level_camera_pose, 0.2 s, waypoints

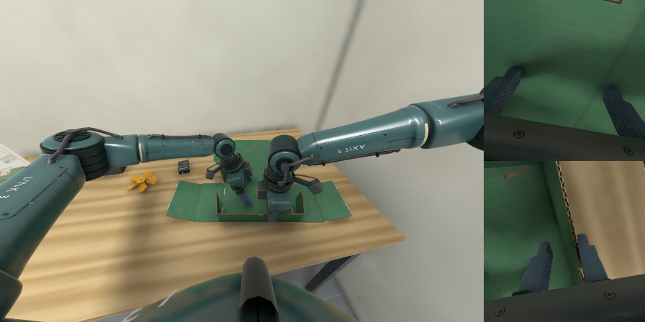R 83 405 258, 0 100 1, -1 1 -100, 31. L 24 457 380, 38 92 -2, 5 0 100, 99. Base. Head 4 40. Camera 474, 0 64 77, 100 0 0
R521601315500600501499501400031 L506614345538592498505500600099 B500500500 E500500

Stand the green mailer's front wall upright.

R521612319500600498499498400031 L506617344537593497507501600100
